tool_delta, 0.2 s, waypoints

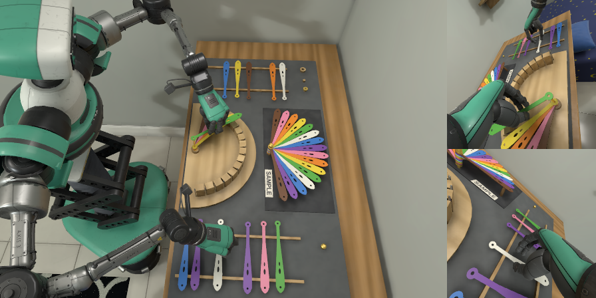R -16 921 256, -1 100 0, 100 1 -1, 21, tips 15 29 125, 24 64 126, 6 65 126, -10 40 66, -21 39 59. L -45 868 614, -3 100 -2, -59 0 81, 7, tips 15 -32 126, 25 -52 126, 6 -55 126, -10 -41 61, -21 -40 55. Base. Camera 1768, -1 85 53, 100 1 0

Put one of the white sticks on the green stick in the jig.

R500500500500500500501t500500500i500500500m500500500r500500500l500500500 L500500512501500500493t502490498i499504498m500504498r500500500l500500500 B500500500
